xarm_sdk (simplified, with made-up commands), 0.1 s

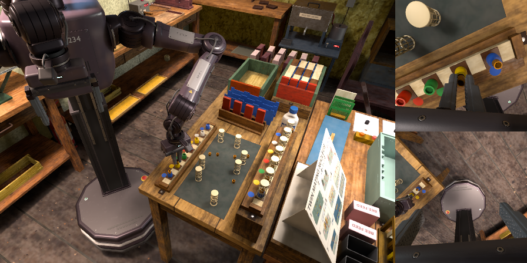R 443 -12 495, 0 0 -100, 0 -100 0, 110. L 337 276 74, 0 0 -100, 10 -99 0, 11. Base. Camera 986 46 864, -66 33 -68, 43 90 2
right.set_servo_cartesian([443.2, -11.5, 494.7, 179.9, 0.1, 0.0])
right.set_gripper_position(850)
left.set_servo_cartesian([336.6, 276.3, 73.9, -179.9, 0.1, 5.9])
left.set_gripper_position(83)
base.move(0.0, 0.0, 0.0)

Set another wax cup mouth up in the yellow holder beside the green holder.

right.set_servo_cartesian([443.2, -11.6, 494.7, 179.8, 0.2, 0.0])
left.set_servo_cartesian([336.8, 276.5, 69.5, -179.9, 0.1, 5.9])
left.set_gripper_position(66)
base.move(0.0, -0.1, 0.0)
